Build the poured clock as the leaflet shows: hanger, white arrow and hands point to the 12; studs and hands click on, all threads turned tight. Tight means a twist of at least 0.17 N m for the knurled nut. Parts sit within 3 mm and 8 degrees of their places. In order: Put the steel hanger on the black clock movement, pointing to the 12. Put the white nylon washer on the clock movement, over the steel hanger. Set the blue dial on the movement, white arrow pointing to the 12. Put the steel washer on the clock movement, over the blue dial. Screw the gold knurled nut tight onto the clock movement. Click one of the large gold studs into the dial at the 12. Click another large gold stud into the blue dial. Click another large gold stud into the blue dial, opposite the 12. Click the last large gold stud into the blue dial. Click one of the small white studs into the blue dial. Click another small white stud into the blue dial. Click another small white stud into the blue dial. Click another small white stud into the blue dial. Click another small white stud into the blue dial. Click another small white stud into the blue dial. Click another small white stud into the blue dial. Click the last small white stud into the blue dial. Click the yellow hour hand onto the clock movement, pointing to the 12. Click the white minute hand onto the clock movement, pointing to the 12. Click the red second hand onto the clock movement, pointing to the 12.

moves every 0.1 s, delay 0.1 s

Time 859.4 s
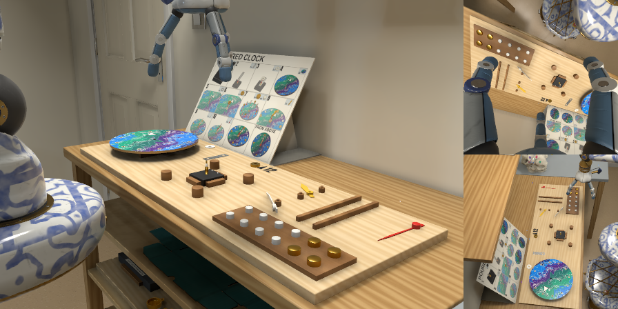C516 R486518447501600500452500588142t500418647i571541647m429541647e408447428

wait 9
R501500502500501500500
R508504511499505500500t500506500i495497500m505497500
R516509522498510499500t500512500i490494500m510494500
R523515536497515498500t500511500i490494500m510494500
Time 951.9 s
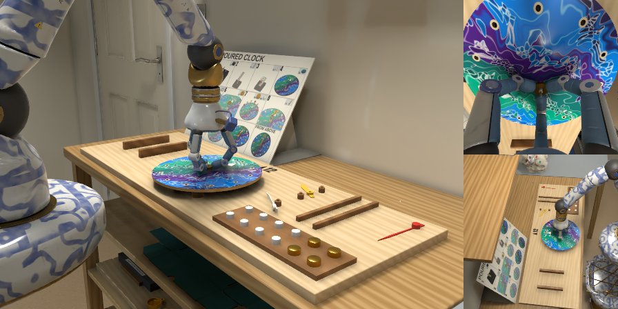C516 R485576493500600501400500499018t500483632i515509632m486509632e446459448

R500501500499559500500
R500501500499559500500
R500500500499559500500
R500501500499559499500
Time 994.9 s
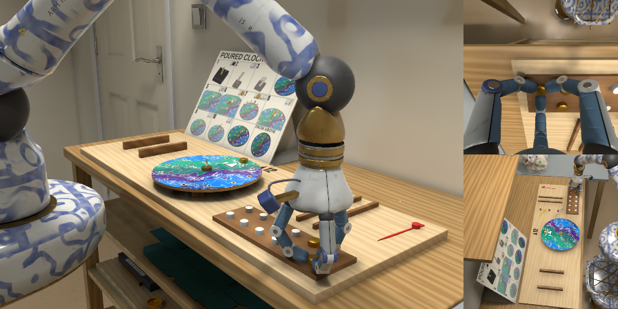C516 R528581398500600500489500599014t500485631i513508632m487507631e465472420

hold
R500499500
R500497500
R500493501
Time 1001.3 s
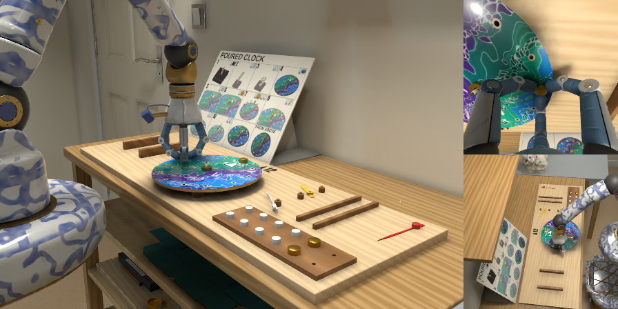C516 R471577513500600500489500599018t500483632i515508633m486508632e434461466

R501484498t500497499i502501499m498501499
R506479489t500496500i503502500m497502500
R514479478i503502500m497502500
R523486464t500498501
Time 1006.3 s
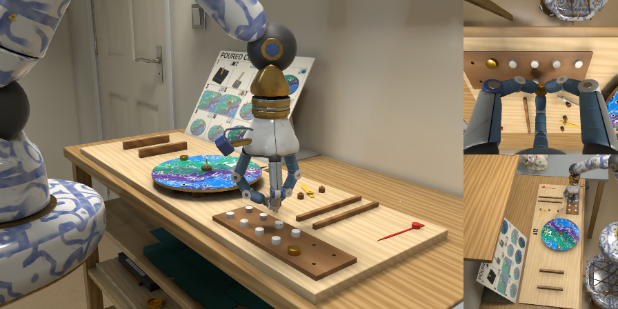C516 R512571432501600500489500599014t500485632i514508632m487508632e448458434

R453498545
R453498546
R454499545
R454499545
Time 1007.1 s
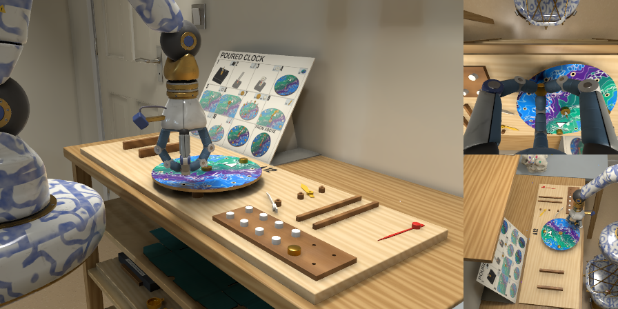C516 R474570470501600500489500599014t500485632i514508632m487508632e425450441

R481502519
R491502510500500501500
hold
hold
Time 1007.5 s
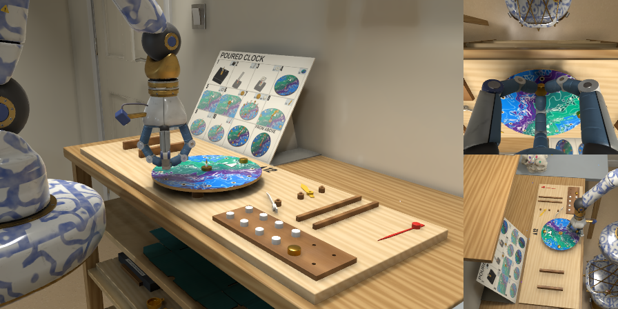C516 R466571478501600500489500599014t500485632i514508632m487508632e423449442

hold
R499503500
R499508500
R499513500
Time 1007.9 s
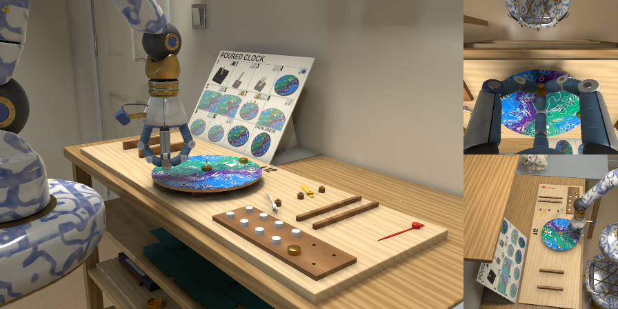C516 R465571479500600500489500599014t500485632i514508632m487508632e423450443

R499515500
R499511500
R499506500
R500502500
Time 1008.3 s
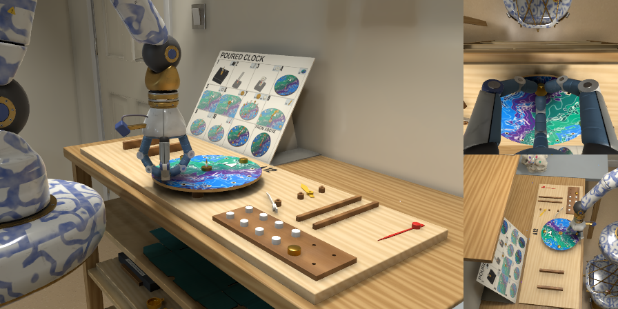C516 R465577479500600500489500599014t500485632i514508632m487508632e427451446

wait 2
R500502500
R500504500
R500506500
R500508500
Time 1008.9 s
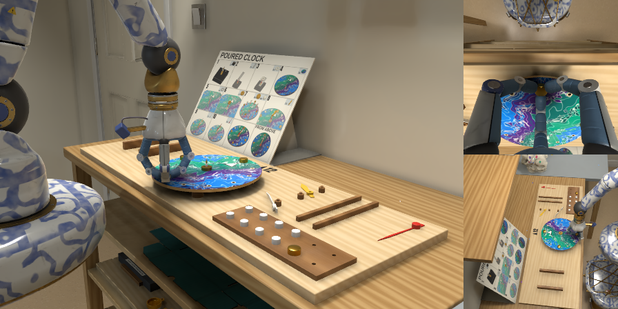C516 R465578479500600500489500599014t500485631i514508632m487508631e427451446

hold
hold
R500501500
R500496500
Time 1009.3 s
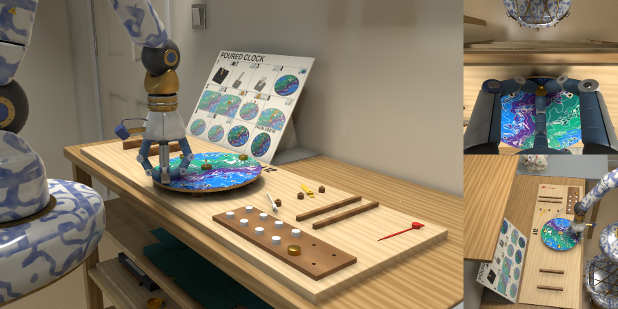C516 R465578479500600500489500599014t500485631i514508632m487508631e427451446

R500496500
hold
hold
hold
hold
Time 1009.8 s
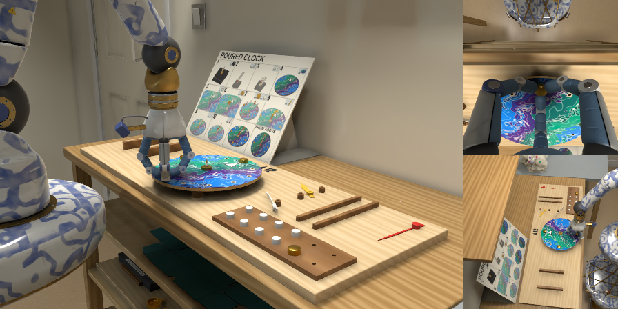C516 R465577479500600500489500599014t500485632i514508632m487508632e427451446

R500500500t500511492i484491487m516491487
R500501500t500504497i494497496m506497496
Rt500499500i500500501m499500500
R500499500i501501500m499501500
R501492499t500498500i502501500m498501500
R504486496t500498499i502501499
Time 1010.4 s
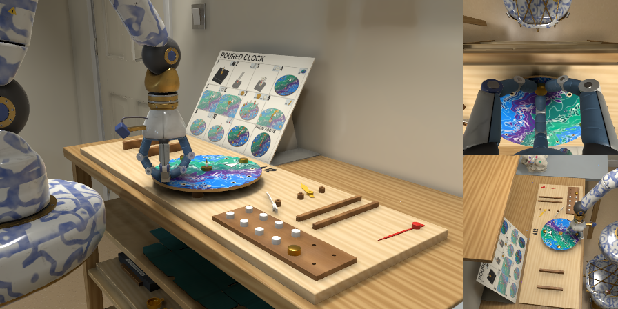C516 R465577479500600500489500599017t500484632i515508633m486508632e427451446

R512487485t500496500i503502500m496502500
R522492473t500496500
R531497463t500497501
R536500457i501501500
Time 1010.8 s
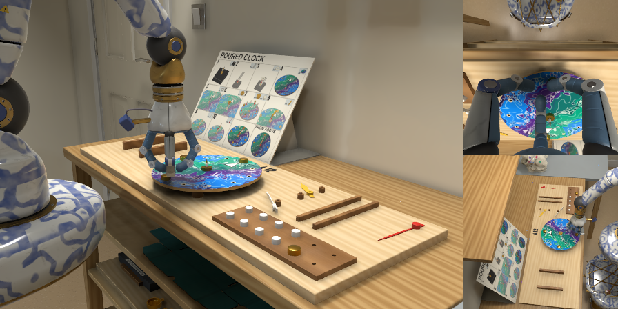C516 R470572472500600500489500599024t500480632i517510632m483510632e425450441

R538502454500500500500
R538502454e518505496
R538503454
R538502454
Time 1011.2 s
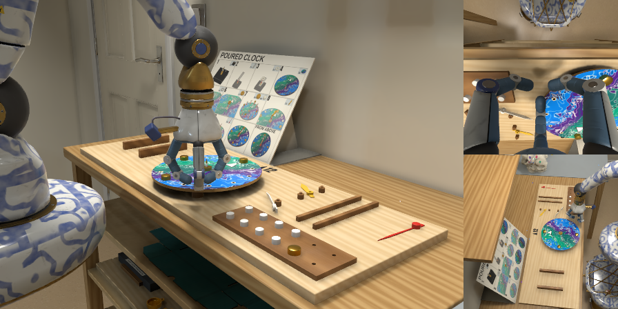C516 R485573453499600501489499599026t500479632i518511632m482510632e432451438

R538502453
R538503453
R538503454
R539503454
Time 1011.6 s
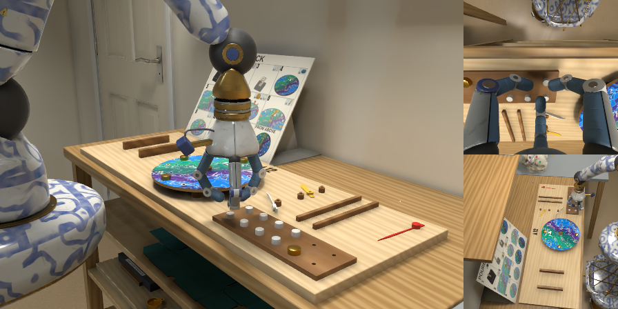C516 R500574433499600501489499599027t500479632i518511632m482510632e442455434

R539502453
R537504455
R529510464500500499500
R521515476
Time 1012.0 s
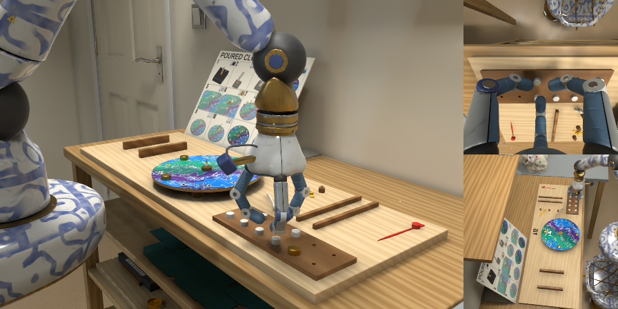C516 R516575413499600500489500599027t500479632i518511632m482510632e455462427

R511515488
R504512496
R500507500
hold
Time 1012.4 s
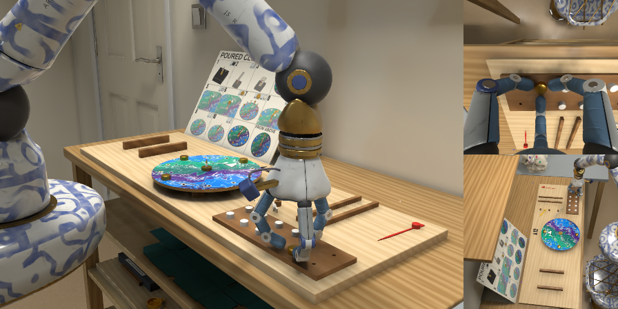C516 R522581406500600500489500599027t500479632i518511632m482510632e461468424

hold
hold
Rt500505500i496497500m504498500
hold
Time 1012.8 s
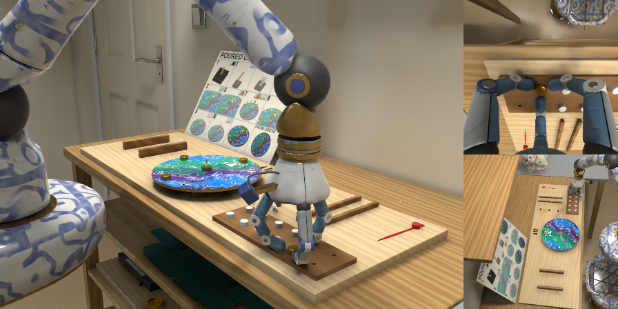C516 R522581406500600500489500599026t500479633i518511632m482510632e461468424

Rt500505500m504498500
Rt500504500i496498500m504498500
Rt500501500i496498500m504498500
Rt500502498i495498497m504497497
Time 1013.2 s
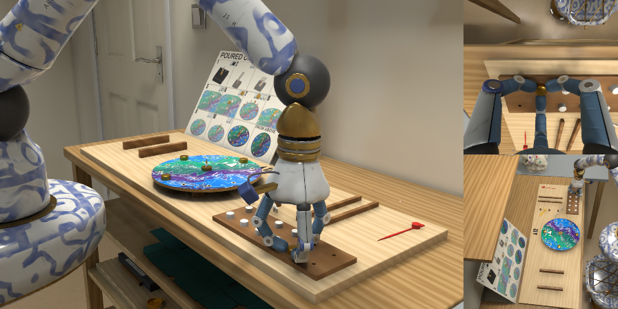C516 R522581406500600500489500599017t500484633i514508633m486508633e461468424

Rt500508493i488493490m512493490
Rt500514489i481489483m519489483
Rt500515489i480489482m520489482
Rm520489483
hold
Rt500514490i480488483
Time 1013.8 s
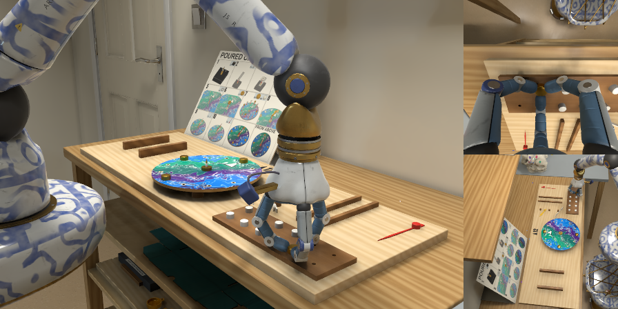C516 R522581406500600500489500599014t500485631i513508632m487508632e461468424

R500499500
R500497500
R500492500
R500486501
R498481508
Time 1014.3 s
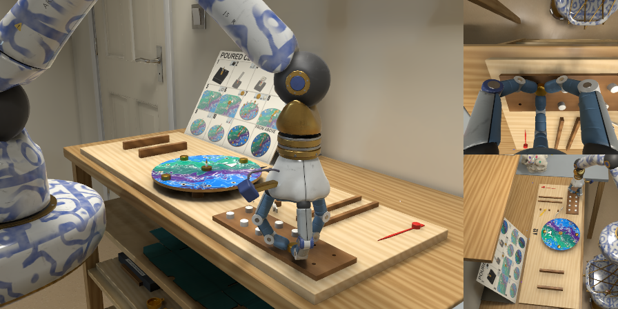C516 R522580406500600500489500599014t500485632i513508632m487507632e461467424

R493479520
R488483534
R484490545
R482496552
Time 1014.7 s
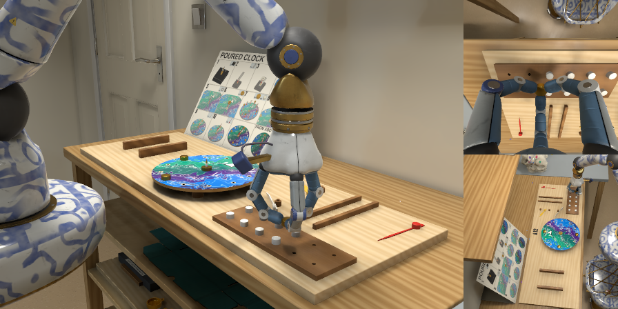C516 R519572414501600500489500599014t500485632i513508632m487507632e454462428

R481498554
R481498554e485494523
R481498554e486495522
R481499554
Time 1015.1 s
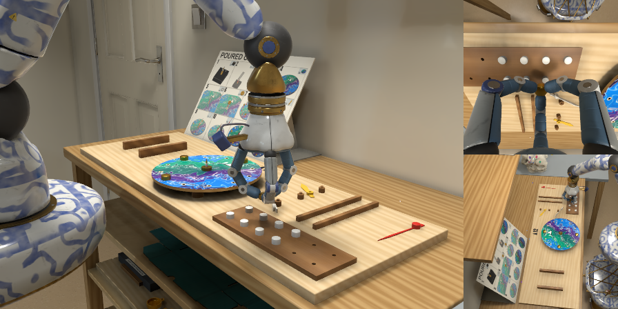C516 R512571437501600500489500599014t500485632i513508632m487507632e448458437

R481499553
R482498551
R483498547
R486500537
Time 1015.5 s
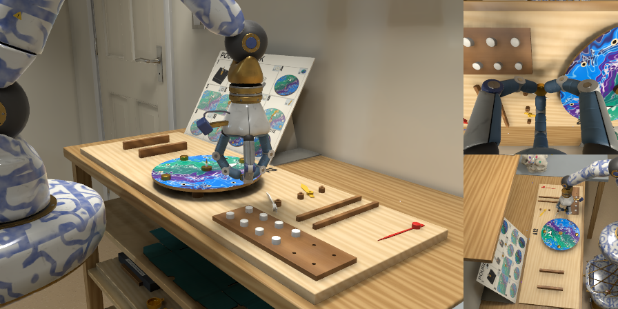C516 R504570460501600500489500599014t500485632i513508632m487507632e443457444

R490502527500500500500
R495502516
hold
R500500501
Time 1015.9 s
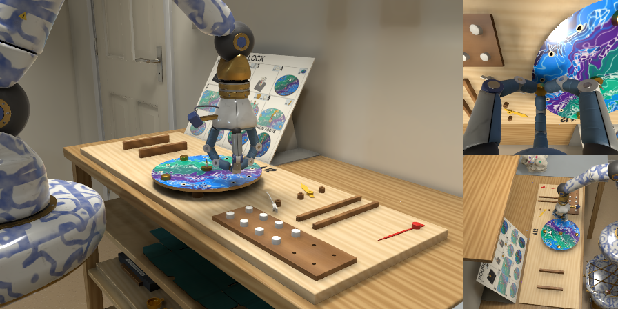C516 R500571472501600500489500599014t500485632i513508632m487507632e441457449

hold
hold
R500503499
R500507499
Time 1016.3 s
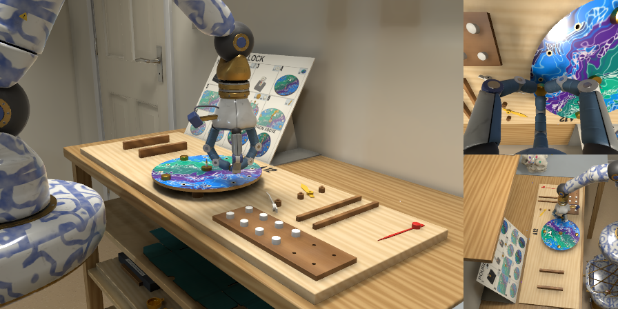C516 R500571473500600500489500599014t500485632i513508632m487507632e441457449

R500513500
R500515500
R499512500
R500506500
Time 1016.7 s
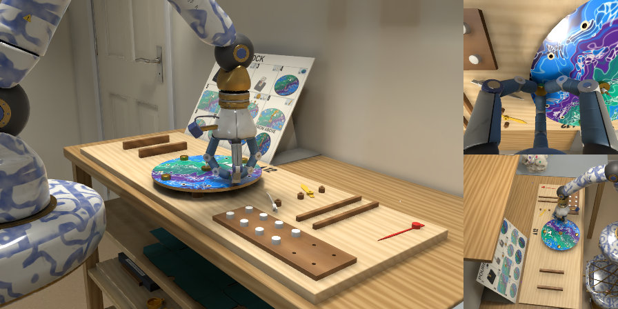C516 R500576472500600500489500599014t500485632i513508632m487507632e444459450

hold
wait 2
R500503500
R500505500
R500506500
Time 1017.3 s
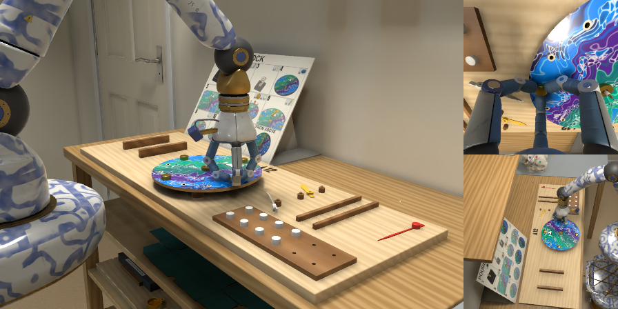C516 R500577473501600500489500599014t500485631i513508632m487508631e445459450

R500508500
hold
hold
R500501501
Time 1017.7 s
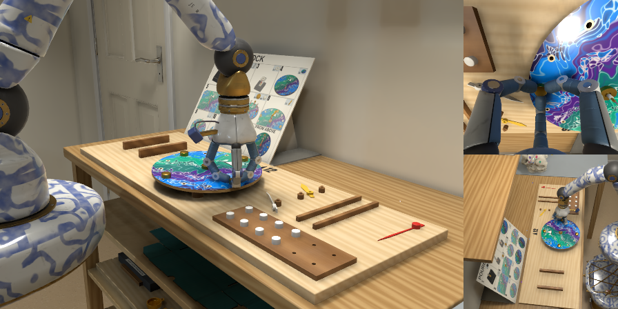C516 R500578472501600500489500599014t500485631i514507631m487507631e445460450

R500496501
R500496500
R500497500
hold
